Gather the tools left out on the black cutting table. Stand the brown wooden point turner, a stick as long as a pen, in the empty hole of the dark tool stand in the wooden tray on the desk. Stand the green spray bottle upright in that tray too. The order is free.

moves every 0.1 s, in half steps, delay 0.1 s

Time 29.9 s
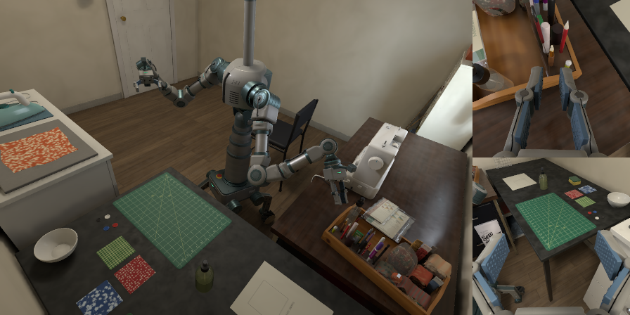C537 R407634553533521408406499466096e431683635 L622673422525569433406501466020e547686464

L501496503
L490496497500500500540
L471498487500502500540
L449502472498504499540
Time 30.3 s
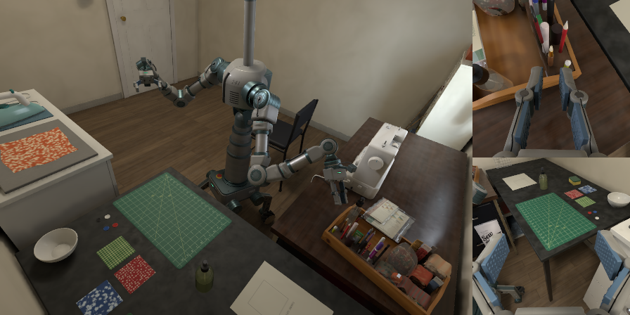C537 R407634553533521408406499466096e431683635 L621673421525570433406501466020e547686464

L430506462498506499540e443512521
L416508457498506499540e437514528
L408508455497508501527e431510531
L403508457497508501500e428506532
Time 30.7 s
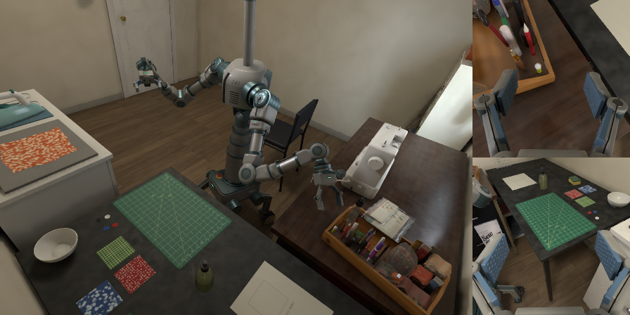C537 R407634553533521408406499466096e431683635 L607675413523569432405501469086e536688467

L400508457497508501500e429504534
L399510459497508501500e433502536
L399510459497508501500e436500538
L400510462498506499500e440498540
